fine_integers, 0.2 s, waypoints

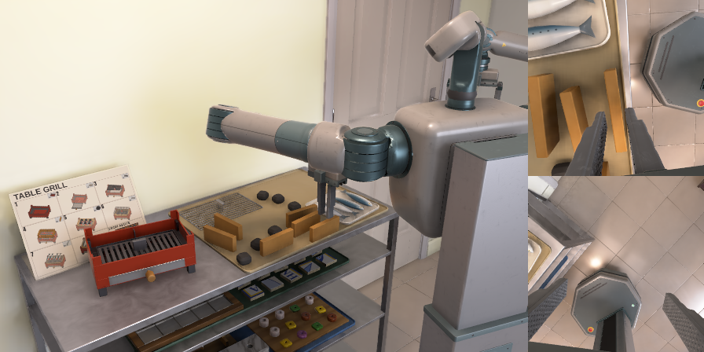R 394 -332 369, 0 0 -100, -64 -77 0, 128. L 442 148 92, 0 0 -100, -93 -37 0, 26. Base. Camera -904 812 873, 87 -29 -40, -32 -95 -1
39372,-33196,36916,29506,-10708,-1,12800,44209,14759,9163,26019,-17557,-6,2568,0,0,0

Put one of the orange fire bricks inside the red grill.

39345,-33162,36934,29498,-10704,12,12800,44201,14914,9095,26015,-17564,-8,2568,2,-4,4
